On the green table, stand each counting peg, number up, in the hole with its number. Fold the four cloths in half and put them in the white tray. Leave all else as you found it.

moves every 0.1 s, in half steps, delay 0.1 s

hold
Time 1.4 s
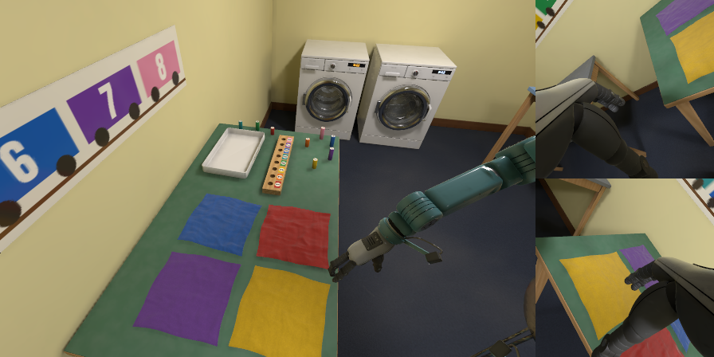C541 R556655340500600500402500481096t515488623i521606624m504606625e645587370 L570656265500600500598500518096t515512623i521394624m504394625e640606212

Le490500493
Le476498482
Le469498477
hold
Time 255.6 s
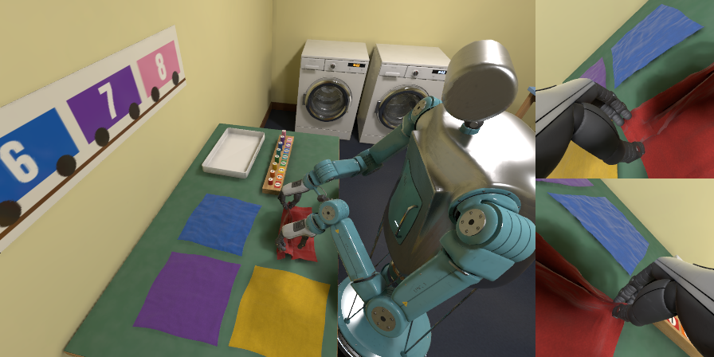C541 R521694434494600502402494521000t515543624i521556626m504560624e604668471 L520689384499600501600501497037t515479624i521427625m504427625e575669322

L501524502t500501500i500501500m500502500
L501524502t500497500i500502500
L501524502497498499500t500502500
L502520503t500501500
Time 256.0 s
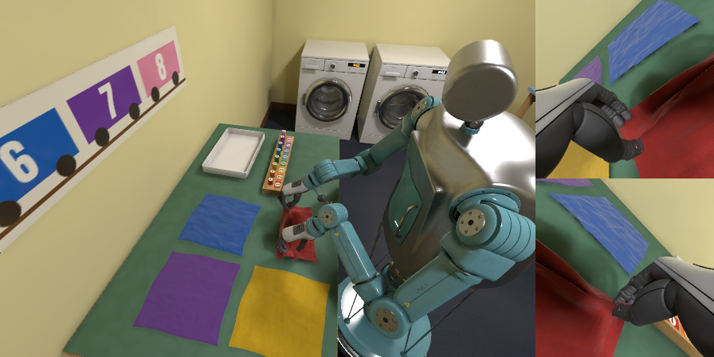C541 R521694434494600502402494521000t515543624i521556626m504560624e604668471 L520695384500600500600500497032t515476624i521429625m504429625e578670322

L502518503500500500500
L501512502i500499500
L500508500
hold
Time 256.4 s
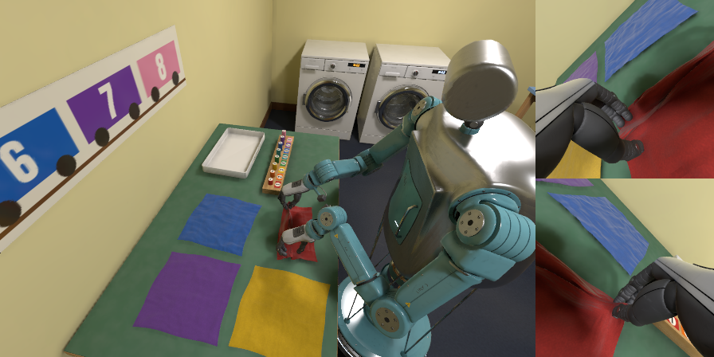C541 R521694434494600502402493521000t515543624i521556626m504560624e604668471 L521698384500600500600500497033t515477624i521430625m504429625e578671322

Lt500498500i500502500m500502500
L497500499t500497500m500501500
L496500500t500498500i500501500m500502500
L494500501m500501500
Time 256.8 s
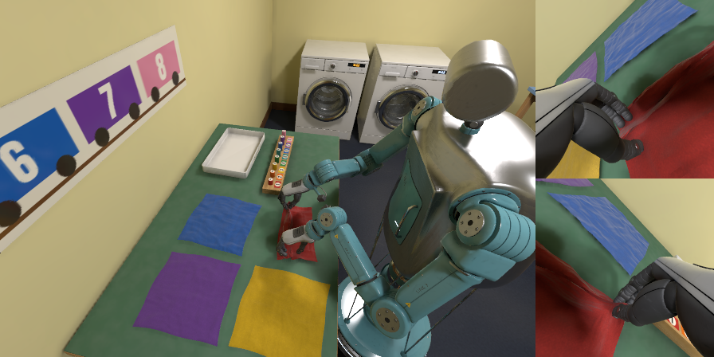C541 R521694434494600502402494521000t515543624i521556626m504560624e604668471 L520698385500600500600500497030t515476624i521430625m504430625e579671322

L494500501t500496499i500503499m500502499
L496500500t500499500i500501500m500502500
L496500500t500496500i500504500m500504500
L496500500
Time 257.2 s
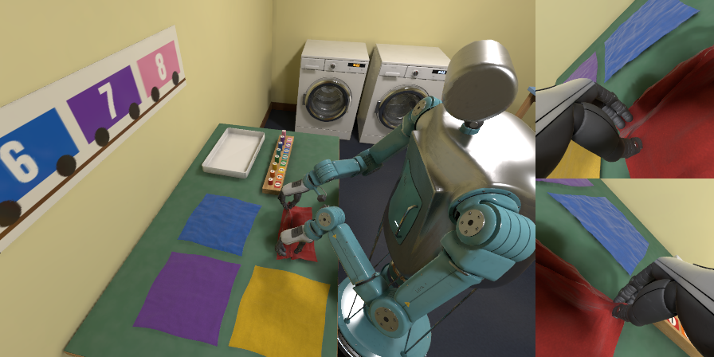C541 R521694434494600502402494521000t515543624i521556626m504560624e604668471 L519698385500600500600500497026t515473624i521432625m504433625e578670322

L496500500t500497500i500503500m500504500
L496500500t500497500i500503500m500504500
L496502500t500497500i500503500m500504500
L496502500t500497500i500503500m500504500
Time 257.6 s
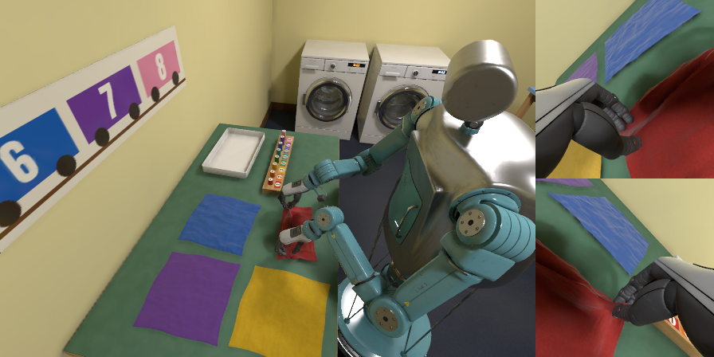C541 R521694434494600502402494521000t515543624i521556626m504560624e604668471 L518698385500600500600500497019t516470624i521436625m504437625e577670322

L496500500t499497500i500503500m500504500
L496500500t499497500i500503500m500504500
L496500500t500496500i500503500m500504500
Lt500496500i500503500m500504500
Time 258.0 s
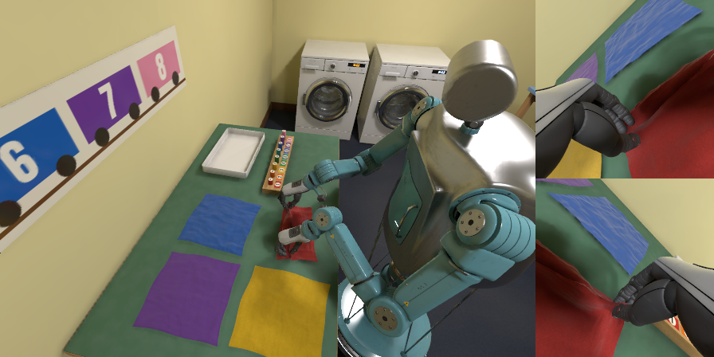C541 R521694434494600502402494521000t515543624i521556626m504560624e604668471 L517698385500600500600500497010t515466624i521440625m504443625e577670322

Lt500496500i500503500m500504500
Lt500496500i500503500m500504500
Lt500496500i500504500m500505500
Lt500496500m500505500
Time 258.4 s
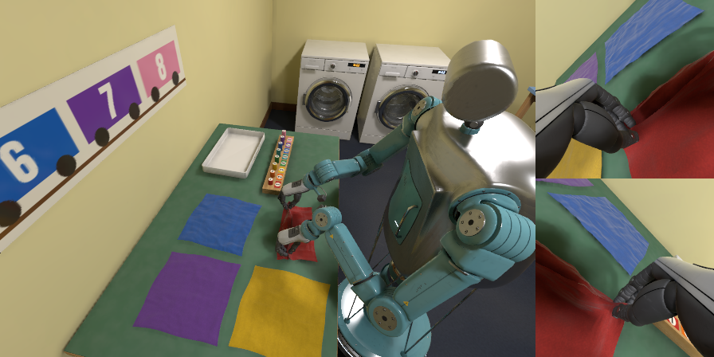C541 R521694434494600502402494521000t515543624i521556626m504560624e604668471 L517698385500600500600500497002t515462624i521444625m504447625e577670322

Lt500495500i500504500m500505500
Lt500493499i500505500m500505499
Lt500498499i500506500
Li500507499
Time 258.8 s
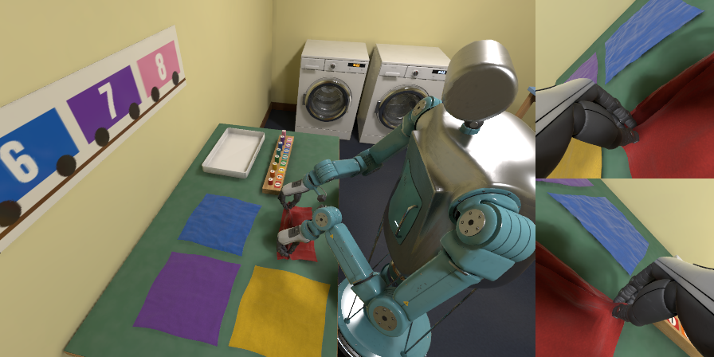C541 R521694434494600502402493521000t515543624i521556626m504560624e604668471 L517698385500600500600500497000t515462626i522445626m504449627e577670322

Lt500493498i499504498
Lt501487497i499506498m501504498
Lt501481495i499507497m501506497
Lt502479493i499509496m501507496
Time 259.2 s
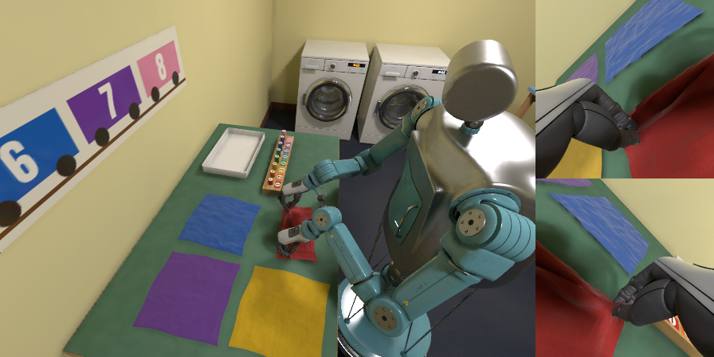C541 R521694434494600502402494521000t515543624i521556626m504560624e604668471 L517698385500600500600500497000t515464626i521450626m504450627e577670322

hold
Lm500508496
hold
R500498500 L500500500
hold
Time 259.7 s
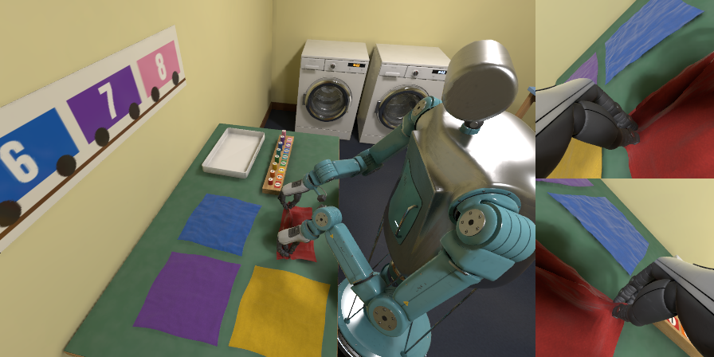C541 R521694434494600502402494521000t515543624i521556626m504560624e604668471 L517698385500600500600500497000t515464626i521450625m503451626e577670322

R500496500 L500498500
R500496500 L500496500
hold
R500498500 L498498501t501479493
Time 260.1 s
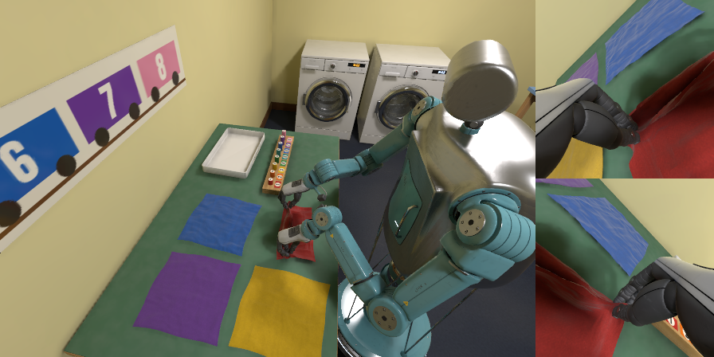C541 R521693434494600502402493521000t515543624i521556626m504560624e604668471 L517697385500600500600500497000t515464626i521450625m503451626e577670323

R500498500 L498498501
R500496500 L500496500
R500496500 L500494500
R500494500 L500494500
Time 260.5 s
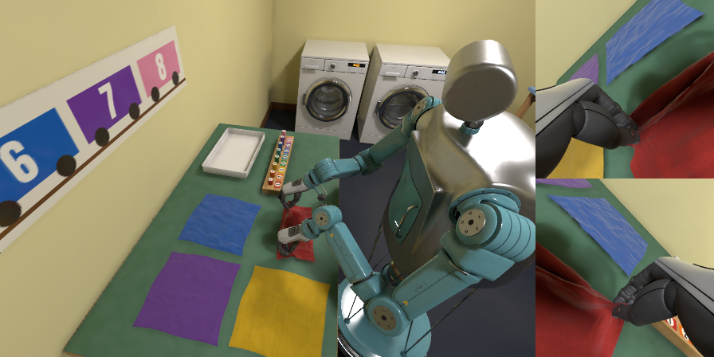C541 R521693434494600502402493521000t515543624i521556626m504560624e604668471 L517697385500600500600500497000t515463626i521450625m503451626e576670323

R500490500 L500492500
R500488500 L500488500
R500492500 L500484500
L500482500
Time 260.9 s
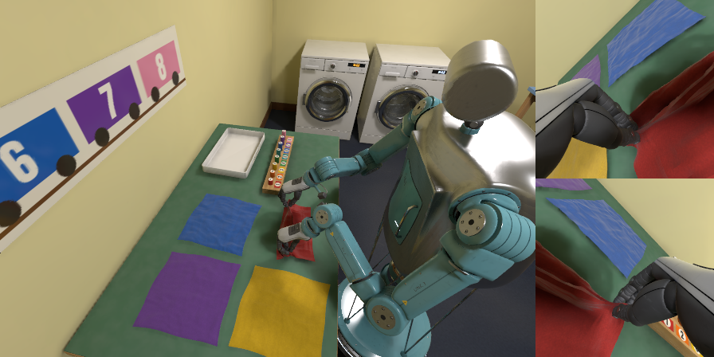C541 R521691434494600501402493521000t515543624i521556626m504560624e603667471 L517695385500600500600500497000t515463626i521450625m503452626e576670323

L500482500
R500500500 L500482500
L500488500
hold
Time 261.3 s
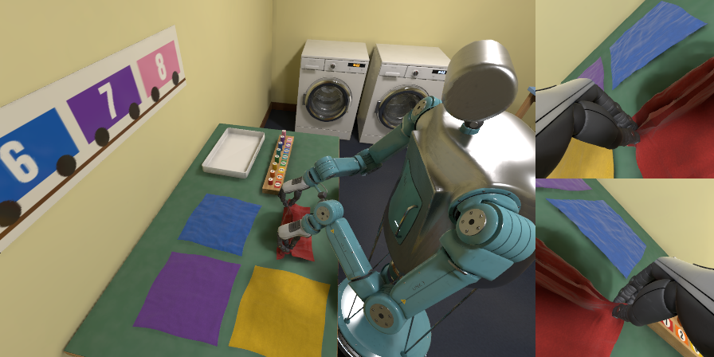C541 R521690434494600502402493521000t515543624i521556626m504560624e603667471 L517691385500600500600500497000t516463626i521450625m503452626e575669324

hold
R500496500 L500496500
R500492500 L500492500
R500484500 L498484501501502502500
R501476502499500503500 L498476501
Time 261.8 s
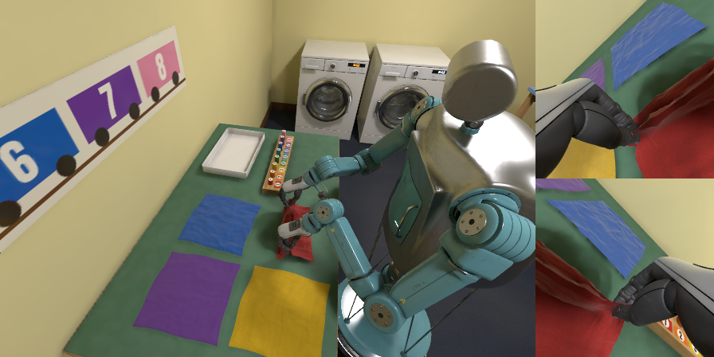C541 R521690434494600502402494521000t515543624i521556626m504560624e603667471 L517690385500600500600500497000t516463626i521450625m503452626e574669324

R501468502 L499468498499502503500
R501466502501500502500 L500464500500504504500
R500464500 L498464501500504504500
R502464499501500502500 L496464500500504504500
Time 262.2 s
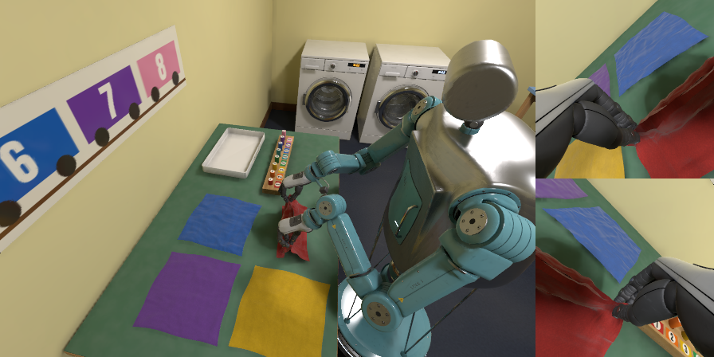C541 R521682434492600502402492521000t515543624i521556626m504560624e600666471 L517682385497600500600503494000t515463626i521450625m503452626e572668325

R500464500500500504500 L494464501501506506500
R500464500500500504500 L494464501500506507500
R500464500501500506500 L491464501501506509500e481488495
R500464500501498506500 L490464503502508508500
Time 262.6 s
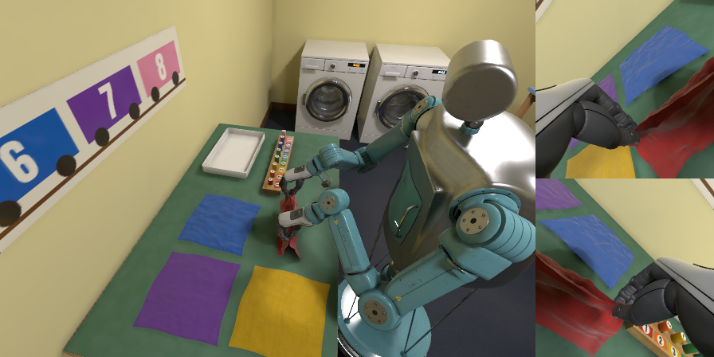C541 R521675434489599502403489521000t515543624i521556626m504560624e598665471 L515674385492600501599508490000t515463626i521450625m503452626e568666325

R498466501501500506500 L489466502502508508500
R498466501501500506500 L489466502501506509500
R500464500501500506500 L489464502501506509500
R498464501501500506500e484488505 L490464503502508508500
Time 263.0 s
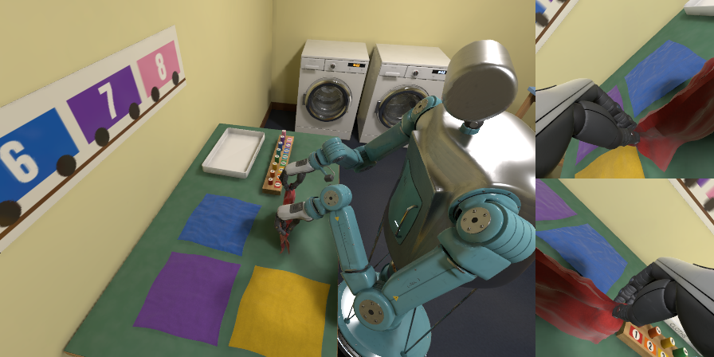C541 R521668434485599503403485520000t515543624i521556626m504560624e596664471 L513668385486599502598514486000t515463626i521450625m503452626e566664324

R498468501501500506500 L492470502501508506500
R500474500 L493474500500506507500
R500482500502500503500 L496482500500504504500
R500488500 L497488502501502502500
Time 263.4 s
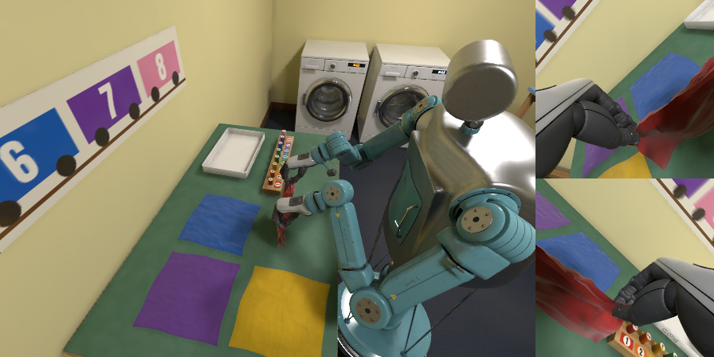C541 R521661434481598504404480520000t515543624i521556626m504560624e593662471 L511661386481598504596519481000t515463626i521450625m503452626e563662324

L498494501
hold
hold
hold
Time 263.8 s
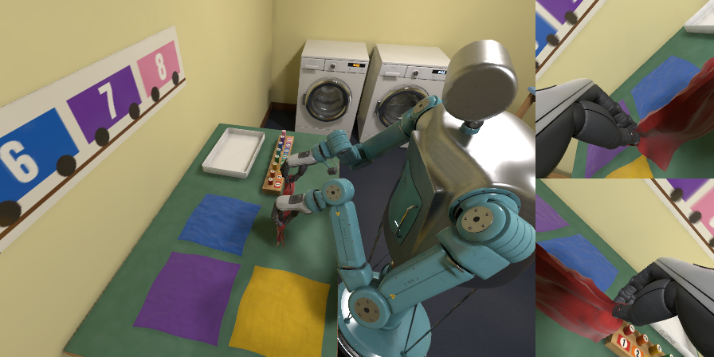C541 R521659434480598504404479520000t515543624i521556626m504560624e593661471 L510659386480598504596520480000t515463626i521450625m503452626e562661324

hold
hold
hold
hold
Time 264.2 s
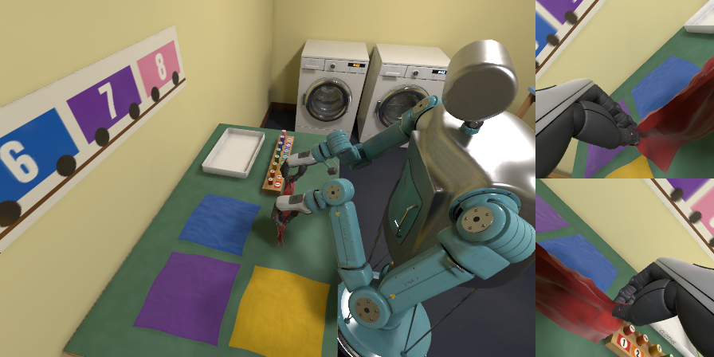C541 R521659434480598504404479520000t515543624i521556626m504560624e593661471 L510660386480598504596520480000t515463626i521450625m503452626e562661324

hold
hold
hold
hold
